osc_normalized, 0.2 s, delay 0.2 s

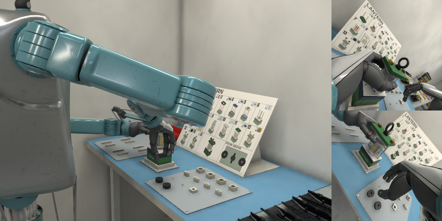R 432 -58 92, 0 0 -100, 95 32 0, 35, tips 15 22 124, 24 72 125, 7 72 125. L 503 84 127, -2 -100 0, -100 2 0, 47, tips 15 -15 124, 24 -78 125, 6 -78 125. Base. Camera -91 -911 455, 52 83 -21, 85 -53 1

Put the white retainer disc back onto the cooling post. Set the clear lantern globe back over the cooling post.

[-0.030, -0.004, -0.124, 0.000, 0.002, 0.025, 0.27, 0.000, 0.000, 0.000, 0.000, 0.000, 0.000, 0.000, 0.000, 0.000, -0.003, 0.007, -0.025, 0.000, 0.000, 0.000, 0.33, 0.000, 0.000, 0.000, 0.000, 0.000, 0.000, 0.000, 0.000, 0.000, 0.000, 0.000, 0.000]
